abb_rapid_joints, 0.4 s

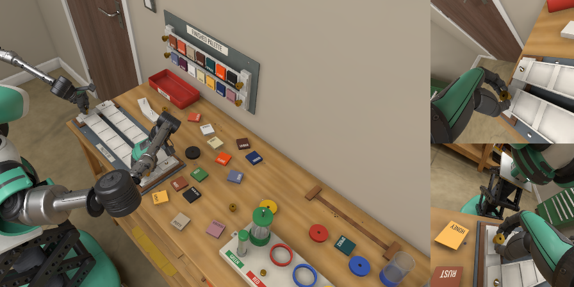R joints 131 48 -122 91 140 -98 -119, 453 -224 61, 1 0 -100, -90 44 -1, 16, tips 15 31 124, 24 63 125, 6 60 124, -10 43 56, -22 42 51. L joints 146 52 -127 131 79 -94 125, 448 225 64, -1 -1 -100, -59 -81 2, 17, tips 16 -31 124, 23 -63 125, 6 -63 125, -10 -43 56, -22 -42 51. Torso joints 162. Base. Camera 110 -972 1042, 46 51 -73, 74 -67 -1
T_ROB_R: MoveAbsJ [131.0,48.4,-121.9,90.7,140.3,-97.6,-118.8], vmax, fine, tool0;
T_ROB_R: g_MoveTo 16.2;
T_ROB_R: Set_thumb [14.7,30.5,124.2];
T_ROB_R: Set_index [24.0,63.1,124.6];
T_ROB_R: Set_middle [6.0,60.3,123.7];
T_ROB_R: Set_ring [-10.0,43.4,55.8];
T_ROB_R: Set_little [-21.8,41.7,51.2];
T_ROB_L: MoveAbsJ [146.3,51.9,-126.5,131.3,79.0,-94.4,125.2], vmax, fine, tool0;
T_ROB_L: g_MoveTo 16.8;
T_ROB_L: Set_thumb [15.9,-31.1,124.1];
T_ROB_L: Set_index [23.2,-63.3,124.9];
T_ROB_L: Set_middle [5.8,-62.5,124.7];
T_ROB_L: Set_ring [-10.0,-43.1,55.9];
T_ROB_L: Set_little [-21.7,-41.7,50.8];
Set_torso [162.5];
Set_base [0.0,0.0,0.0];

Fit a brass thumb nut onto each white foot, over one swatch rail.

T_ROB_R: MoveAbsJ [132.6,68.5,-118.8,105.3,134.5,-72.2,-72.4], vmax, fine, tool0;
T_ROB_R: g_MoveTo 1.4;
T_ROB_R: Set_thumb [17.6,44.5,120.2];
T_ROB_R: Set_index [22.5,54.1,122.1];
T_ROB_R: Set_middle [6.0,59.3,123.7];
T_ROB_R: Set_ring [-10.4,43.0,55.6];
T_ROB_R: Set_little [-21.4,41.7,51.2];
T_ROB_L: MoveAbsJ [145.0,79.9,-124.9,139.4,67.6,-69.9,62.9], vmax, fine, tool0;
T_ROB_L: g_MoveTo 1.9;
T_ROB_L: Set_thumb [14.9,-45.0,120.1];
T_ROB_L: Set_index [21.8,-55.2,122.5];
T_ROB_L: Set_middle [5.8,-55.8,122.0];
T_ROB_L: Set_ring [-10.2,-43.3,55.7];
T_ROB_L: Set_little [-21.1,-40.9,51.6];
Set_base [0.0,0.1,0.0];
